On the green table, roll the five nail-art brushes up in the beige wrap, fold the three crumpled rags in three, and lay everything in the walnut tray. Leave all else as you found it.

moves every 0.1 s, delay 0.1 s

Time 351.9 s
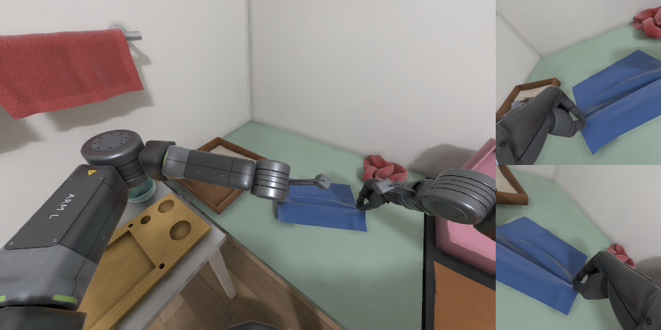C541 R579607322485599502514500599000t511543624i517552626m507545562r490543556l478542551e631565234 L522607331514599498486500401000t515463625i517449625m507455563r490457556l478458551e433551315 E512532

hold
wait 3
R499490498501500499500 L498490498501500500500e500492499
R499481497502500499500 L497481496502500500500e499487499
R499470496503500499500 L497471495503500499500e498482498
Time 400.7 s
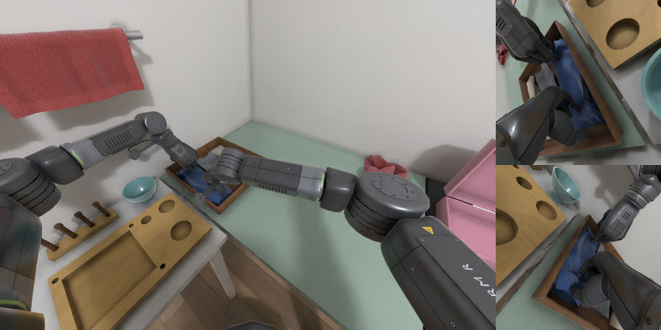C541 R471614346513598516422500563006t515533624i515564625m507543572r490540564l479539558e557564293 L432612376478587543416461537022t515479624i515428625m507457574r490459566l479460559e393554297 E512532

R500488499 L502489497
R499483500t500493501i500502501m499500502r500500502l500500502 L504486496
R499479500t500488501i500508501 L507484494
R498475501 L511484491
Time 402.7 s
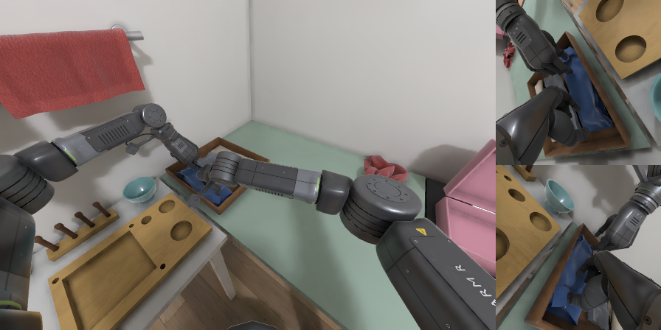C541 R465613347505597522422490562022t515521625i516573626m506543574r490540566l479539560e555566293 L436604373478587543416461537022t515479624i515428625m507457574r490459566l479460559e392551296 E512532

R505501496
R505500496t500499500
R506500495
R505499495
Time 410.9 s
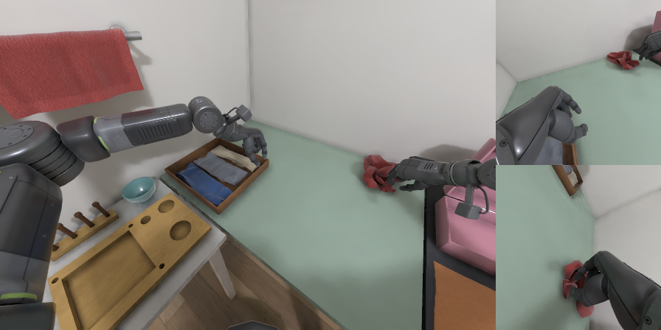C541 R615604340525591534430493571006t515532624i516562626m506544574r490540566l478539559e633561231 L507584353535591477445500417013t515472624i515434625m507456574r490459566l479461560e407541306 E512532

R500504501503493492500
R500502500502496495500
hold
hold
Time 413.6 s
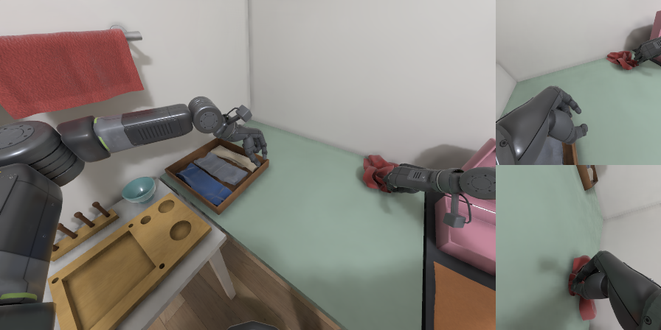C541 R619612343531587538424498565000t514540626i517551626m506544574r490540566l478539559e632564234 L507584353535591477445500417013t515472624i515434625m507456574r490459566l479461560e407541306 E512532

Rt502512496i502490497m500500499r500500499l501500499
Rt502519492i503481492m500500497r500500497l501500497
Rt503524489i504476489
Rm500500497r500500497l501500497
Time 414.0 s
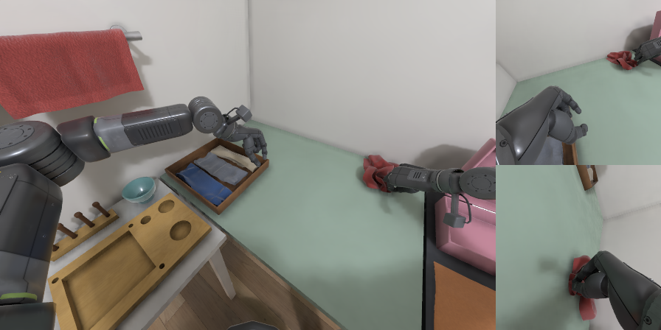C541 R619612343531587538424498565000t514542625i518550625m506544572r490540564l479539558e632564234 L507584353535591477445500417013t515472624i515434625m507456574r490459566l479461560e407541306 E512532

Rm500500497r500500497l501500498
Rm500500497l500500498
Rm500500497r500500497l500500498
Rm500500497l500500498
R499498500t505520492i503481491m500500499
R498496500t505508496i501493496m500500502r500500502l500500502
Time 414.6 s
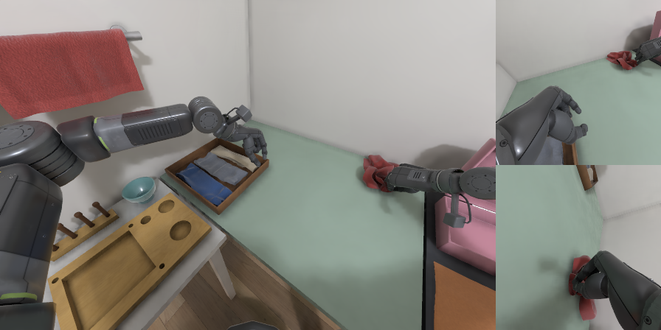C541 R619612343531587538424498565000t512543624i517550625m506544567r490540559l479539553e632564234 L507584353535591477445500417013t515472624i515434625m507456574r490459566l479461560e407541306 E512532

R497495499t504494500i499507500m500500506r499501505l500500505
R497495499t503489500i498512500m500500506
R497496499m500500505r500501503l500500503
R497495499m500500502r500500502l500500502
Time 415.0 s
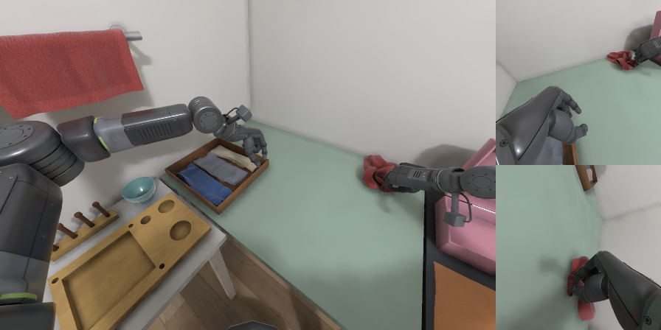C541 R618611343531587538424498565000t515536624i516558625m506544573r490541564l479539558e632563234 L507584353535591477445500417013t515472624i515434625m507456574r490459566l479461560e407541306 E512532

R497495499m500500501r500500502
R498495499
R498496499r500500501
hold
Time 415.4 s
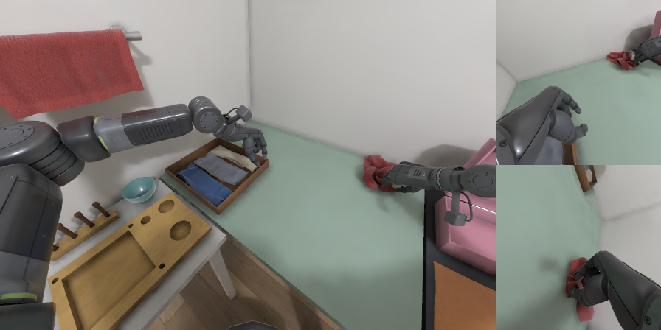C541 R617610343531587538424498565006t515532624i515562625m506544574r490541566l478539559e632563234 L507584353535591477445500417013t515472624i515434625m507456574r490459566l479461560e407541306 E512532

hold
hold
R500500500501500501500
R501502501502500502500
R502504501503500503500
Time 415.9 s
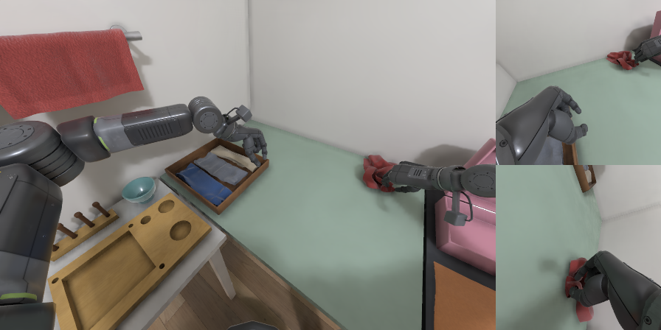C541 R617610343530587539424497565006t515531624i515562625m506544574r490540566l478539559e632563234 L507584353535591477445500417013t515472624i515434625m507456574r490459566l479461560e407541306 E512532

R502504500503500503500
R502504500503500503500
R501503500502500503500
R500502500502500502500
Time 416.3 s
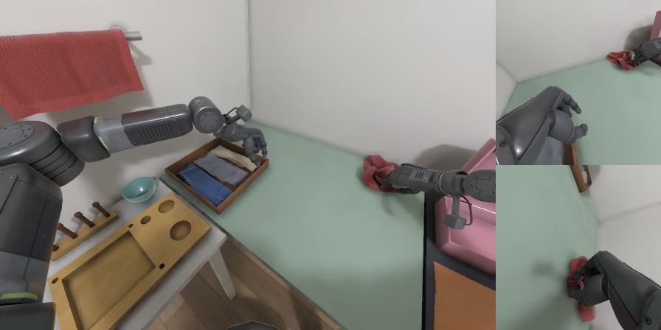C541 R618613344526587543424491565006t515531624i515562625m506544574r490540566l478539559e632565233 L507584353535591477445500417013t515472624i515434625m507456574r490459566l479461560e407541306 E512532

hold
hold
hold
R498499500t500505500i500496500
R497499501
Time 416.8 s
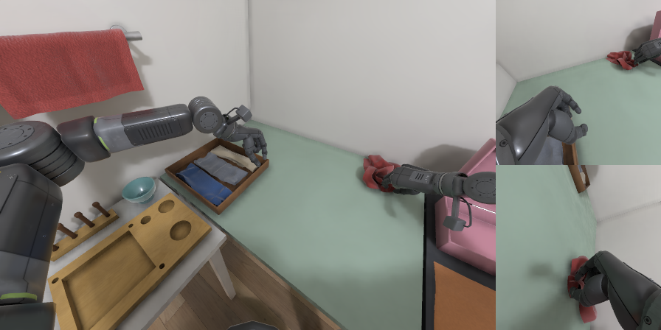C541 R618613344526586543425490565005t515532624i515561625m506544574r490540566l478539559e632565232 L507584353535591477445500417013t515472624i515434625m507456574r490459566l479461560e407541306 E512532

R496499502t500505500i501496500
R497499502t500505500i501495500
R497500501t500505500
R497500501t500505500i500495500
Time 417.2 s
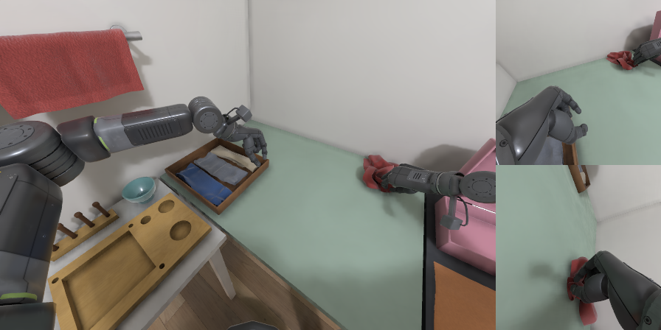C541 R617613345526586543424490565000t515538625i516556626m506544574r490540566l478539559e632565233 L507584353535591477445500417013t515472624i515434625m507456574r490459566l479461560e407541306 E512532

R497499500t500505500i500495500
Rt500506500i501495500
Rt500507499i501493498
Rt500506499i501495499
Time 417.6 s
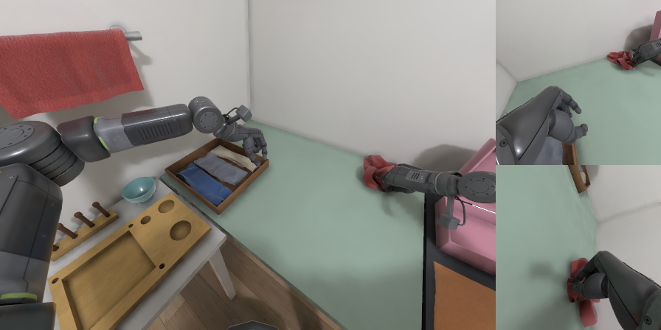C541 R617613345526586543424490565000t515541626i516554626m506544574r490540566l478539559e632565234 L507584353535591477445500417013t515472624i515434625m507456574r490459566l479461560e407541306 E512532

Rt500508497i501491497m500500499r500500499l501500499
Rt501512495i502486495m500500497r500500497l501500497
Rt501513495i502485495
Rm500500497r500500497
Rm500500497r500500497l501500498
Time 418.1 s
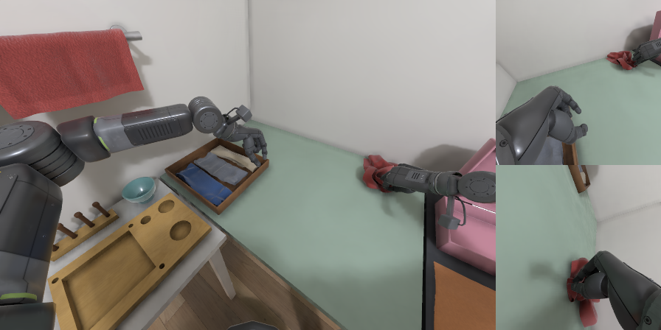C541 R617613345526586543424490565000t515541625i516553626m506544572r490540564l479539557e632565234 L507584353535591477445500417013t515472624i515434625m507456574r490459566l479461560e407541306 E512532

Rm500500497l501501498
Rm500500497r500500497l500501498
Rm500500497r500500497l500500498
Rm500500497l500500498
Rm500500497r500501497l500501498
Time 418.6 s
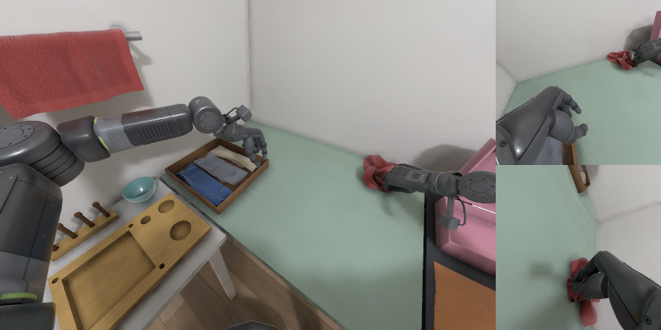C541 R617613345526586543424490565000t514541625i517551626m506544567r490540560l479540554e632565234 L507584353535591477445500417013t515472624i515434625m507456574r490459566l479461560e407541306 E512532

Rm500500497l500501498
hold
Rm500501498r500501499l500501499
hold
Rr499501499
Rr499501499
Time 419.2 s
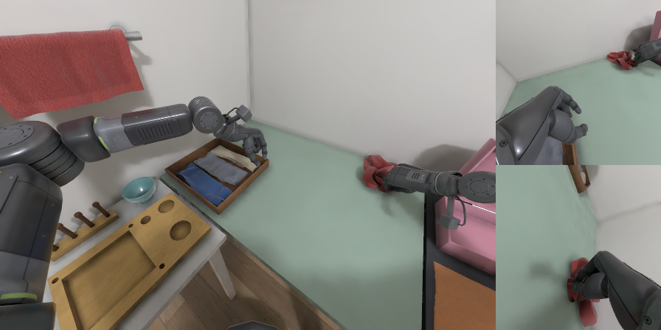C541 R617613345526586543424490565000t514541625i517551626m506545563r490542556l478542551e632565234 L507584353535591477445500417013t515472624i515434625m507456574r490459566l479461560e407541306 E512532

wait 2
Rr500501500
Rt503516494i503486494
R499495499t503523491i504479491
R498490499t503524490i504478490
R497481498500500501500i502477489
R496474497499499502500
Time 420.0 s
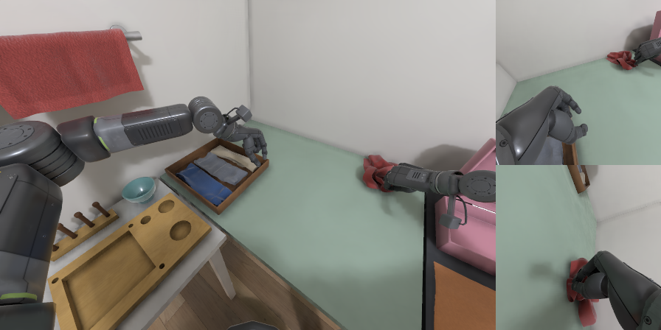C541 R617611345525586543425490565000t514542625i517551626m506545563r490543556l478542551e632565233 L507584353535591477445500417013t515472624i515434625m507456574r490459566l479461560e406541306 E512532

R494467497499499502500
R492463497499500502500
R490461497500500502500
R490463497499500502500e500488502 L499499499
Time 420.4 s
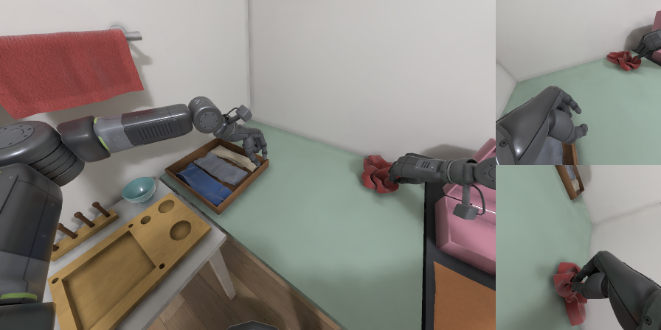C541 R615601344523587543424488564000t514542625i517551626m506545563r490543556l478542551e632562233 L507584353535591477445500417013t515472624i515434625m507456574r490459566l479461560e406541306 E512532

R492475498e500490502
hold
hold
hold
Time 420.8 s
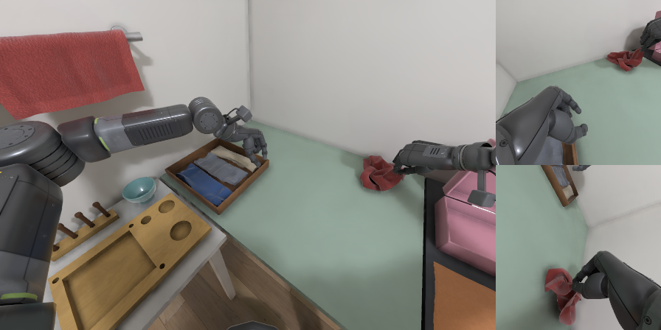C541 R612591344521588542425488564000t514542625i517551626m506545563r490543556l478542551e632559234 L507585353535591477445500417013t515472624i515434625m507456574r490459566l479461560e407541306 E512532

hold
hold
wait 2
R494485499500500501500
R489471499500500502500
